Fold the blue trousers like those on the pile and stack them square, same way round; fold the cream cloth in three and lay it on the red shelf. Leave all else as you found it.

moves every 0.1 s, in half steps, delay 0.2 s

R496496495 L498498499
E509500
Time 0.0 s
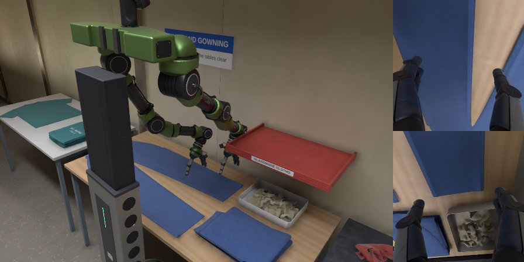C526 R550739622500600500571500570126t500425646i512574647m488574647e525631575 L500751635500600500429500430126t500575645i512426647m488426647e442662609

E533499
E566498
E599498
E623497
E635497
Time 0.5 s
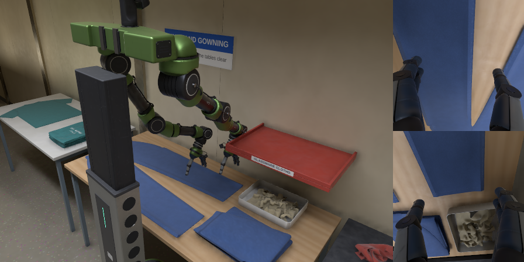C526 R550739621500600500571500570126t500425646i512574647m488574647e524632575 L500751635500600500429500430126t500575645i512426647m488426647e443662609

E632497
E614498
E582498
hold
hold
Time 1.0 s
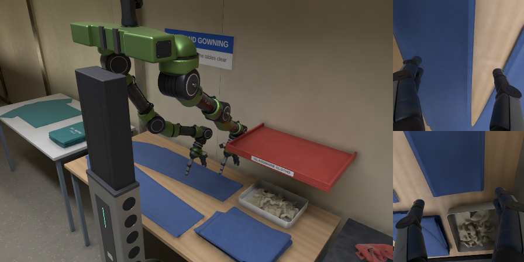C526 R550739622500600500571500570126t500425646i512574647m488574647e524632575 L500751635500600500429500430126t500575645i512426647m488426647e443662609

hold
hold
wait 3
E497500
E481498
E456496
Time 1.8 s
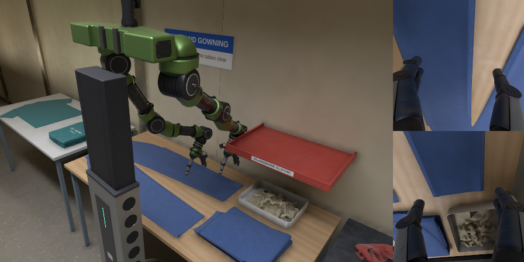C526 R550739622500600500571500570126t500425646i512574647m488574647e524632575 L500751635500600500429500430126t500575645i512426647m488426647e443662609

E424493
E394490
E369488
E350486
E340485
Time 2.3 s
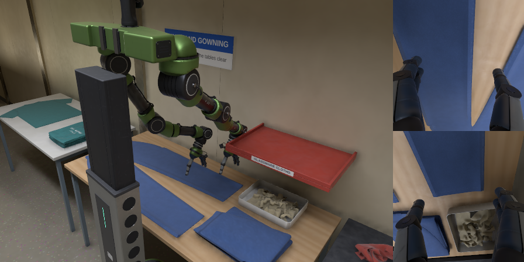C526 R550739622500600500571500570126t500425646i512574647m488574647e524632575 L500751635500600500429500430126t500575645i512426647m488426647e443662609

E337485
E343485
E357486
E379488
E407491
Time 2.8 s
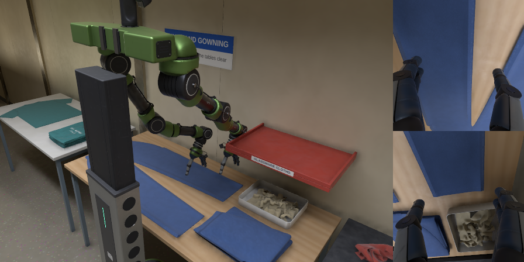C526 R550739622500600500571500570126t500425646i512574647m488574647e524632575 L500751635500600500429500430126t500575645i512426647m488426647e443662609

E439495
hold
hold
hold
hold
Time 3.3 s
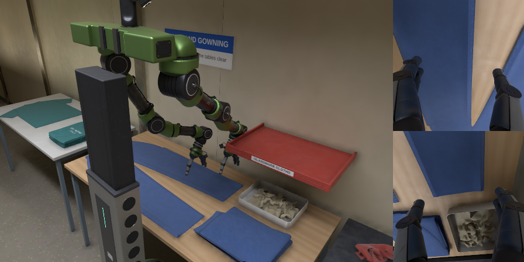C526 R550739622500600500571500570126t500425646i512574647m488574647e524632575 L500751635500600500429500430126t500575645i512426647m488426647e443662609

hold
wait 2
E510501
E534506
E567512
E599518
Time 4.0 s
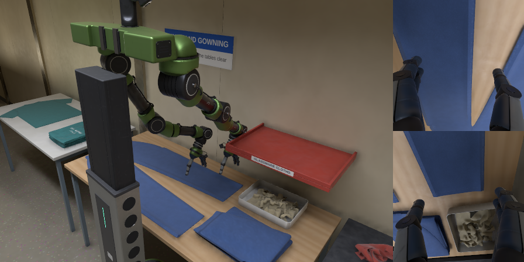C526 R550739622500600500571500570126t500425646i512574647m488574647e524632575 L500751635500600500429500430126t500575645i512426647m488426647e443662609

E622521
E630523
E621521
E596517
E561511
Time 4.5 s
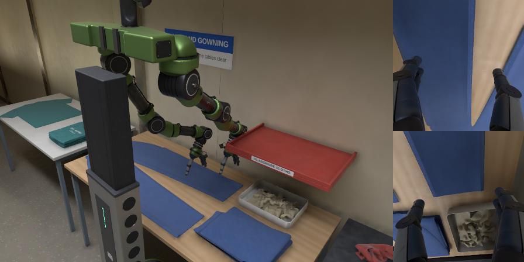C526 R550739622500600500571500570126t500425646i512574647m488574647e524632575 L500751635500600500429500430126t500575645i512426647m488426647e443662609

hold
hold
hold
hold
hold
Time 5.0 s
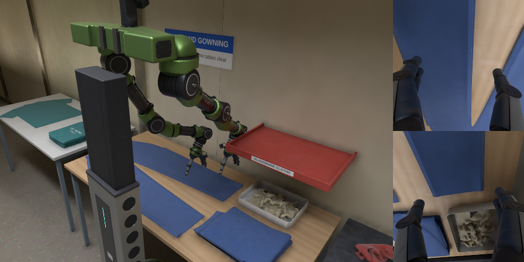C526 R550739622500600500571500570126t500425646i512574647m488574647e524632575 L500751635500600500429500430126t500575645i512426647m488426647e443662609

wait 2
B499504500
B496513501
B492523502
B489533503
B487541504
B485549505
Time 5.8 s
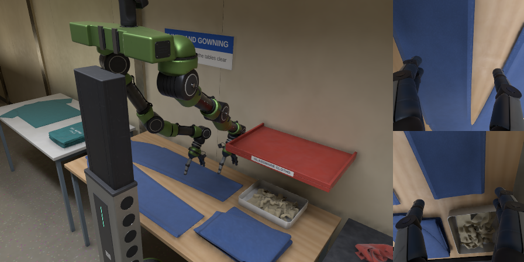C526 R544740625499600500571500571126t500425646i512574647m488574647e516632580 L495751638499600500429500429126t500575645i512426647m488426647e434662613

B482555505
B481560505
B480563506
B479564506
B479564506
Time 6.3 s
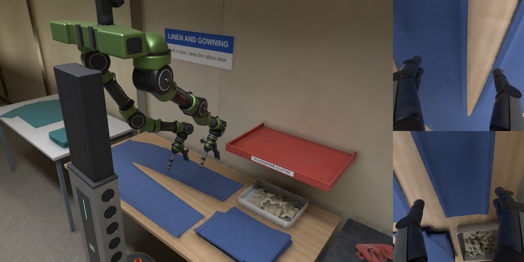C526 R515739641500600500569500572126t500425646i512574647m488574647e487632596 L465751653500600500431500428126t500575645i512426647m488426647e405662627

B480563506
B481560506
B482555505
B484549505
B487542504
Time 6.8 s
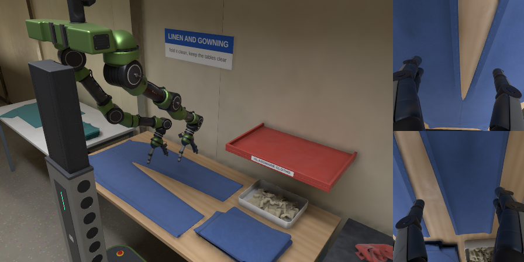C526 R481739659500600500568500574126t500425646i512574647m488574647e455632612 L431751670500600500432500426126t500575645i512426647m488426647e372662642

B490533503
B492523502
B495513501
hold
hold
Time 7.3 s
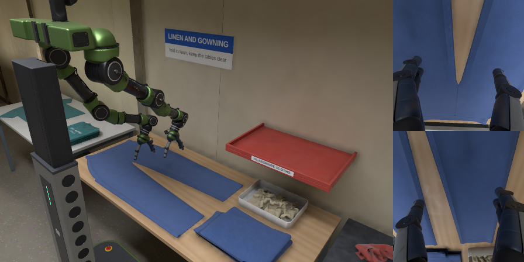C526 R462739668500600500567500574126t500425646i512574647m488574647e440632620 L412751679500600500433500426126t500575645i512426647m488426647e356662649

hold
hold
hold
hold
hold
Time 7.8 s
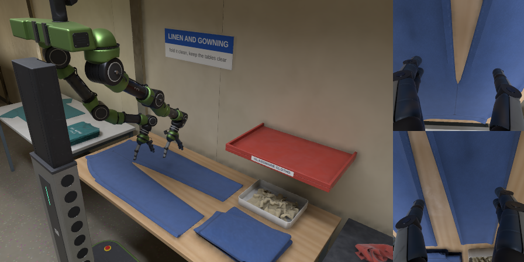C526 R463739668500600500567500574126t500425646i512574647m488574647e440632620 L413751679500600500433500426126t500575645i512426647m488426647e356662649

hold
hold
R500498492503506500500t500502500i500498500m500498500e485552462 L496494498501494499500t500497500i500503500m500503500
R500494482504512499500t500511500i500489500m500489500e467600425 L489490499502488496500t500489500i500511500m500511500
R496490469509520498500t500512500i500488500m500488500 L480484499502480493500t500488500i500512500m500512500
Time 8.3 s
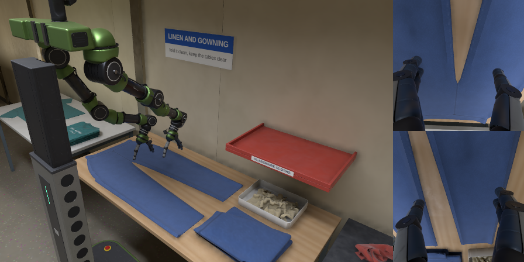C526 R462739668500600500567500574126t500425646i512574647m488574647e439633619 L412751679500600500433500426126t500575645i512426647m488426647e356662649

R495484459511528498500t500511499i500489499m500489499 L474480501502472490500t500489500i500511500m500511500
R497484454513534496500t500510499i500490499m500490499 L470476503505466488500t500489500i500511500m500511500
R500484452516540497500t500511500i500489500m500489500 L468474507505460488500t500489500i500511500m500511500
R503484452516542497500t500512500i500488500m500488500 L467472508505458488500t500489500i500511500m500511500
R504484451516542497500t500512500i500488500m500488500 L467472511504458486500t500489500i500511500m500511500
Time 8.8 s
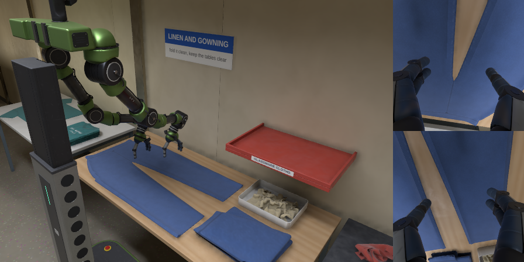C526 R463737662502600506579494561097t500442645i512556646m488556646e430656598 L408747680506600502447505415097t500558646i512444647m488444647e345667645

R506484452516542497500t500511500i500489500m500489500 L465472512505458485500t500489500i500511500m500511500
R506484452516542497500t500508500i500494500m500494500 L467470514505458485500t500497500i500502500m500502500
R507482454517542495500t500503500 L468470515505456485500t500487498i500510499m500510499
R508480455517542495500t500508500i500494500m500494500 L468470515505456485500t500498500i500502500m500502500
R510480457517544498500t500517498i500486499m500486499 L469472517505458488500t500487498i500511499m500511499
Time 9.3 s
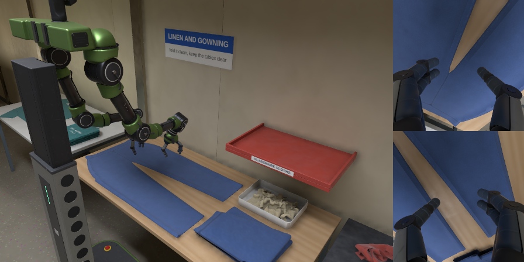C526 R464734653508598516593487534066t500458645i512542647m488542647e423666580 L402742683514599509476512404070t500544646i512457647m488457647e332671638

R509480459517544498500t500499500i500499500m500499500 L468472518505458488500t500503500i500499500m500499500
R512480462517542498500t500494500i500504500m500504500 L470470521506458486500
R516480464516542497500 L470470521505458485500t500506501
R518480466516542497500 L470470521505458485500
R519480467516542497500 L469470522504456486500
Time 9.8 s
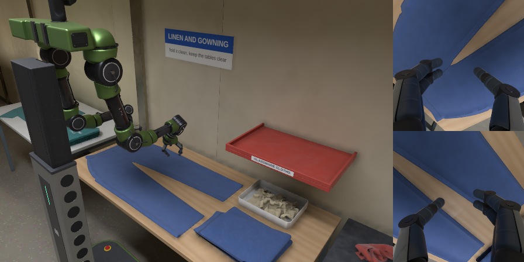C526 R467730645516596524598483502060t500461645i512538646m488538646e415670567 L396735687520596518508516402062t500540645i512461646m488461646e323672631

R520480469513542499500 L470470524501456489500
R524478470510544505500 L472468528498456491500
R527476470505544509500 L471470534492458494500
R528474472504544513500 L472468538489458497500
R530472473502542514500 L472468541487456498500
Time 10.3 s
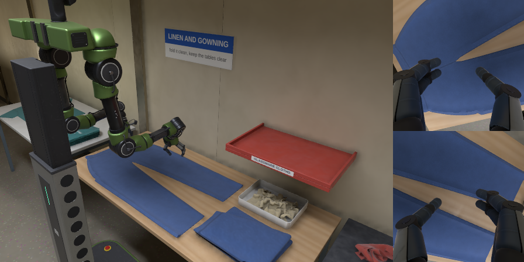C526 R471726639524593527594484470063t500459645i512540646m488540646e410672560 L390729692521595525540515409064t500541646i512460646m488460646e319673626

R531472472502542514500 L472466544487456498500
R531470472502542514500 L472466547489456497500
R530470471502544514500 L473466548489456497500
R530468471502544514500 L473466548489456497500
R530470471502544514500 L475466550488456495500
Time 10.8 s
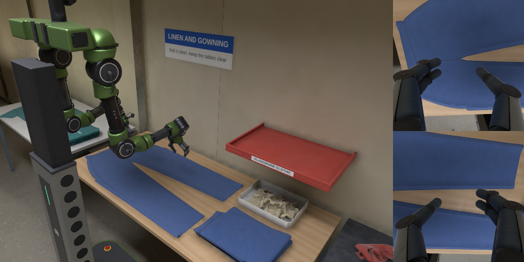C526 R478720633522595521581494442063t500459645i512540646m488540646e411672559 L384723702516596522566506425064t500541646i512460646m488460646e321673628

R531470472502542514500 L476466551486458496500
R531470472502542514500 L476468551486458496500
R531468472502542514500 L479468551487458498500
R530470473502544514500 L477468550489456497500
R530468473502544514500 L480466547489456497500
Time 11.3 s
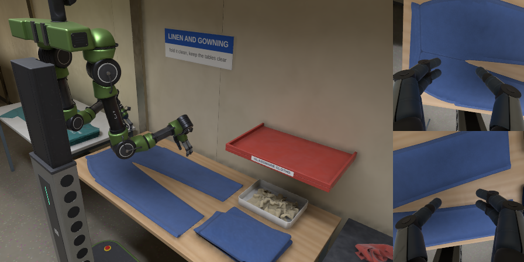C526 R485714627517597516560503420063t500459645i512540646m488540646e413672559 L379716712513598517586497449064t500541646i512460646m488460646e323672634

R527470473501544513500 L481466544489456497500
R527470473501544510500 L484468542490456498500
R526472475500544508500 L485468540492456500500
R527472476500544508500 L486470539493456501500
R527472476498544507500 L486470539493456501500
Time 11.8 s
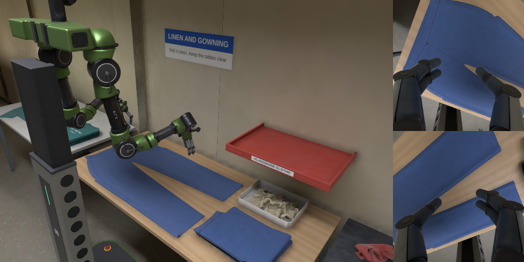C526 R491708622512598512531508405063t500459645i512540646m488540646e414672559 L376709722510599512598492479064t500541646i512460646m488460646e324672639

R527470476498544507500 L486468539493454501500
R526472475498544507500 L488470538493454501500
R526472475498546507500 L489470536494454503500
R524472476497546508500 L489470536494456503500
R524472476495546507500 L491470535494456503500
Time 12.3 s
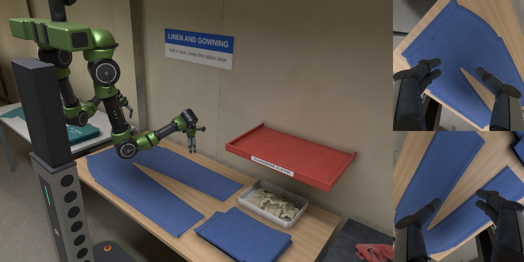C526 R496702617509599508499508400063t500459645i512540646m488540646e415671559 L373703730506599509599493512064t500541646i512460646m488460646e326671645

R524472476497544505500 L492470536496456501500
R525472477497544505500 L494470535496456501500
R525472477498544507500 L494470535496456501500
R524474479498544507500 L494470535493454501500
R523474477498544507500 L495472534493454501500
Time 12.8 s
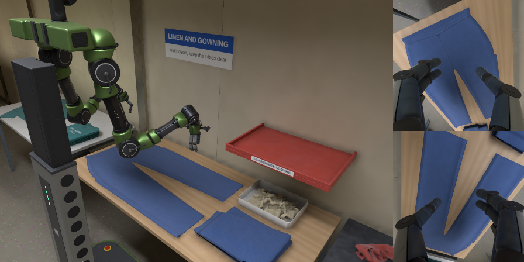C526 R502697612506600503467505406063t500459645i512540646m488540646e418671560 L372697738502600506590495543064t500541646i512460646m488460646e328669650

R521474479497542505500 L495474531494458503500
R518476481497538505500 L497476527496462501500
R514480485497532505500 L497480521496470501500
R511486488498524504500 L498484515497476500500
R506490492 L500490508499486501500
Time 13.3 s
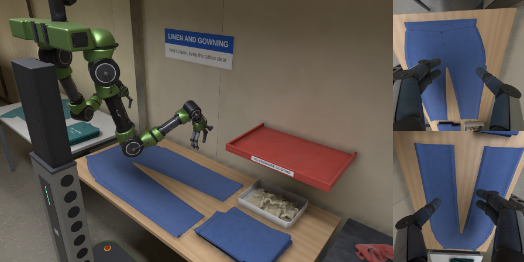C526 R506692608501600501440501420063t500459645i512540646m488540646e422670561 L371692745500600501573499569064t500541646i512460646m488460646e330667656

R503494495500508500500
hold
hold
hold
hold
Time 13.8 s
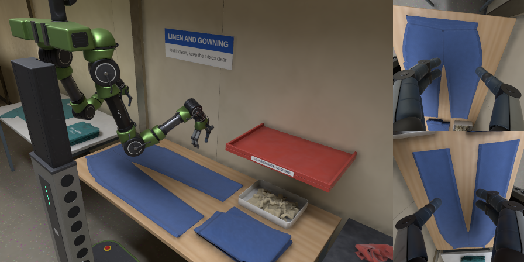C526 R508690607500600500433500426063t500459645i512540646m488540646e423670562 L371691747500600500567500574064t500541646i512460646m488460646e331666658

hold
R497500497 L497498497
L495496497
R496498496
R497498497 L497498497
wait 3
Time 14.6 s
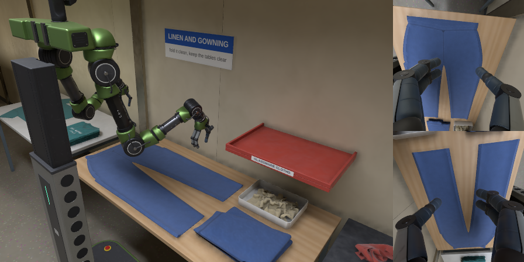C526 R507690606500600500433500426063t500459645i512540646m488540646e423670562 L371691746500600500567500574064t500541646i512460646m488460646e331667658

hold
R499502499 L499502499
R499512499e504512502 L499510499e500512503
R497522497e504524502 L497522497e500524503
R497534497e504538502 L497534497e500538503
R499544499e504546502 L499544499e500546503
R499554499e501552501 L499554499e501552501
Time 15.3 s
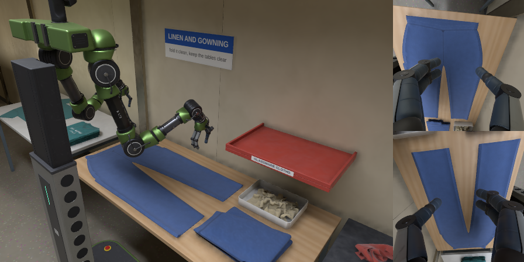C526 R507693606500600500433500426063t500459645i512540646m488540646e423673562 L371693746500600500567500574064t500541646i512460646m488460646e331670658

R499564499e500554500 L499564499e500554500
R499564499e500554500 L499564499e499554499
R499560499e500554500 L499560499e500554500
R499554499e501554501 L499554499e501554501
R499552499e503554503 L499552499e501554501
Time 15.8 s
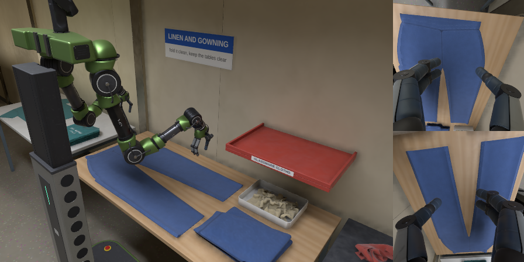C526 R507705607500600500433500426063t500459645i512540646m488540646e422684561 L371705746500600500567500574064t500541646i512460646m488460646e331681657

R499554499e501554501 L499554499e501554501
R499552499e504554502 L499552499e501554501
R497554497e501554501 L499554499e501554501
R497554497e501554501 L499554499e501554501
R499552499e501554501 L499552499e501554501
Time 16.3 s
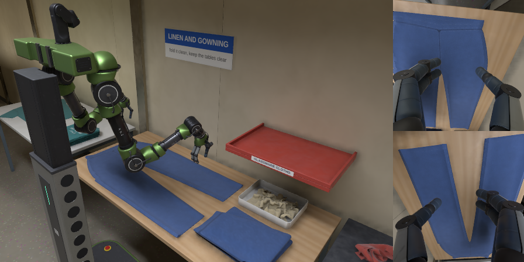C526 R507717607500600500433500426063t500459645i512540646m488540646e422696561 L371717746500600500567500574064t500541646i512460646m488460646e331692657

R499554499e503554503 L499554499e501554501
R499552499e504554502 L499552499e501554501
R499554499e503554503 L499554499e501554501
R499554499e501554501 L499554499e501554501
R499552499e504554502 L499550499e501554501
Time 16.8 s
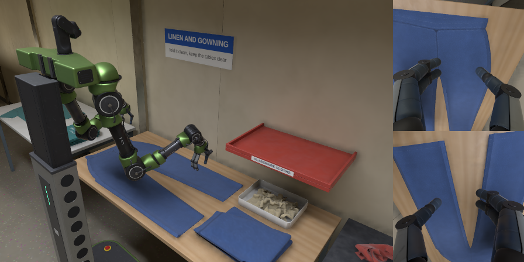C526 R507728606500600500433500426063t500459645i512540646m488540646e422707561 L371728746500600500567500574064t500541646i512460646m488460646e331704657

R499554499e501554501 L499554499e501554501
R499552499e501554501 L499552499e501554501
R499552499e504554502 L499552499e501554501
R499552499e504554502 L499552499e501554501
R499552499e504554502 L499552499e501554501
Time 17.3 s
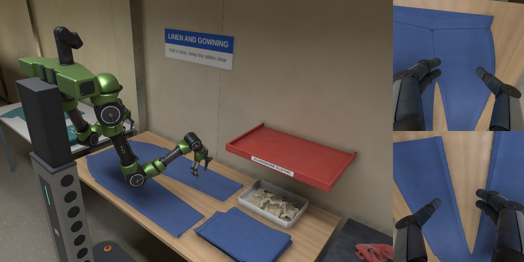C526 R507740607500600500433500426063t500459645i512540646m488540646e422718561 L371740747500600500567500574064t500541646i512460646m488460646e331715657

R499552499e501554501 L499552499e501554501
R499554499e501554501 L499554499e501554501
R499550499e504554502 L499550499e501554501
R499544499e505554503 L499544499e501554504
R499532499e508546503 L499532499e503544506
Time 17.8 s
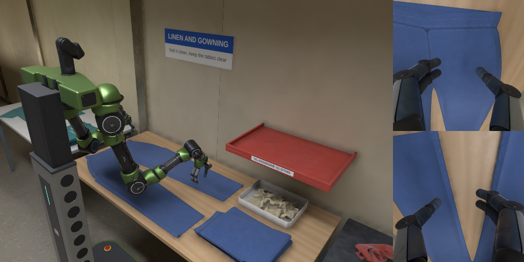C526 R507751607500600500433500426063t500459645i512540646m488540646e422730561 L371751746500600500567500574064t500541646i512460646m488460646e331727657

R499522499e505530503 L499522499e501530504
hold
hold
hold
R510504502 L501502501
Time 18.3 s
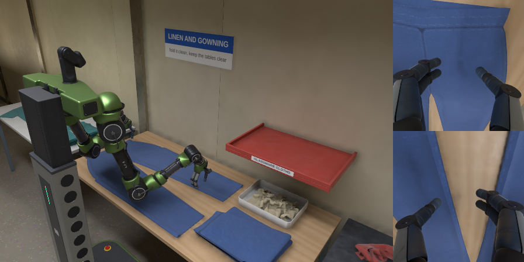C526 R507756607500600500433500426063t500459645i512540646m488540646e423736562 L371757747500600500567500574064t500541646i512460646m488460646e331733658

R524506508 L507504507
R544508517 L512508516
R558512523 L517512522
R572514530 L520514528
R580516533500498500500 L521516530
